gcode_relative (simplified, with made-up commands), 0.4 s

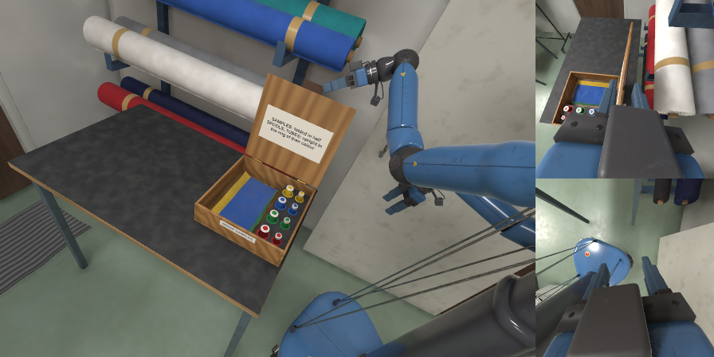R 260 -200 145, 30 19 -94, 54 -84 0, 60. L 626 -95 449, 71 37 -60, 34 -93 -18, 29. Base. Camera 238 676 753, 41 -62 -67, -69 -69 22

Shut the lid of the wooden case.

T2 G91 G1 X24.5 Y10.1 Z-4.1 A-0.9 B2.2 C0.1 S29.1
